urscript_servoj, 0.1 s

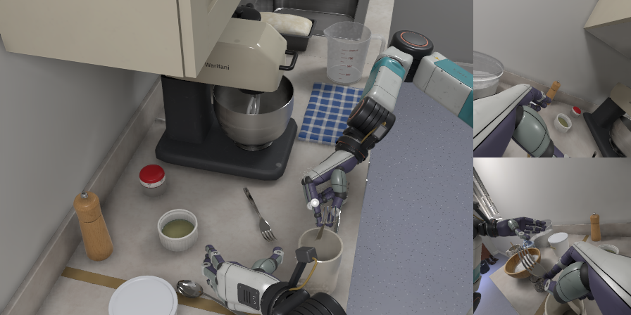R joints 99 40 -83 131 71 -39 99, 374 114 205, -34 73 -59, 91 42 0, 0, tips 16 44 122, 16 61 122, 7 33 71, -8 29 64, -17 31 57. L joints 25 50 22 126 78 -78 74, 477 274 249, 30 -85 -43, -94 -35 3, 93, tips 15 10 122, 21 -103 119, 4 -105 123, -13 -106 119, -28 -102 98. Torso joints 362. Camera 251 820 1003, 29 -68 -67, -92 -38 -2
servoj([1.7225, 0.7000, -1.4415, 2.2863, 1.2313, -0.6727, 1.7203]) # right
rq_move(255) # right
set_thumb([0.016, 0.044, 0.122]) # right
set_index([0.016, 0.061, 0.122]) # right
set_middle([0.007, 0.033, 0.071]) # right
set_ring([-0.008, 0.029, 0.064]) # right
set_little([-0.017, 0.031, 0.057]) # right
servoj([0.4437, 0.8753, 0.3858, 2.2052, 1.3663, -1.3666, 1.2979]) # left
rq_move(0) # left
set_thumb([0.015, 0.010, 0.122]) # left
set_index([0.021, -0.103, 0.119]) # left
set_middle([0.004, -0.105, 0.123]) # left
set_ring([-0.013, -0.106, 0.119]) # left
set_little([-0.028, -0.102, 0.098]) # left
set_torso([0.362])

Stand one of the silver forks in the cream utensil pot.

servoj([1.6471, 0.7216, -1.4852, 2.2813, 1.1468, -0.6136, 1.7052]) # right
set_thumb([0.016, 0.052, 0.119]) # right
set_index([0.017, 0.054, 0.121]) # right
set_middle([0.007, 0.032, 0.071]) # right
set_ring([-0.008, 0.029, 0.063]) # right
set_little([-0.017, 0.031, 0.058]) # right
servoj([0.4404, 0.8734, 0.3868, 2.2057, 1.3650, -1.3658, 1.2960]) # left
set_torso([0.363])
